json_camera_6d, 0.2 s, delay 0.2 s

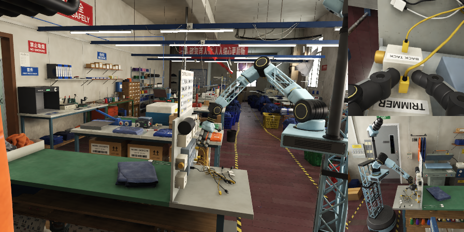R 214 203 1903, -33 92 19, -14 15 -98, 16, tips 0 -21 176, 30 124 157, 0 18 178, -30 124 157. Base. Camera 702, 3 -99 -15
{"arm": {"position": [0.214, 0.203, 1.903], "rotation": [0.932, 0.353, -0.083, -0.143, 0.149, -0.978], "gripper": 0.016, "thumb": [0.000, -0.021, 0.176], "index": [0.030, 0.124, 0.157], "middle": [0.000, 0.018, 0.178], "ring": [-0.030, 0.124, 0.157]}, "base": [0.000, 0.000, 0.000]}

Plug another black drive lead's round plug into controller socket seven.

{"arm": {"position": [0.235, 0.198, 1.898], "rotation": [0.932, 0.353, -0.083, -0.143, 0.149, -0.978], "gripper": 0.021, "thumb": [0.000, -0.023, 0.176], "index": [0.030, 0.125, 0.157], "middle": [0.000, 0.021, 0.178], "ring": [-0.030, 0.125, 0.157]}, "base": [0.000, 0.000, 0.001]}
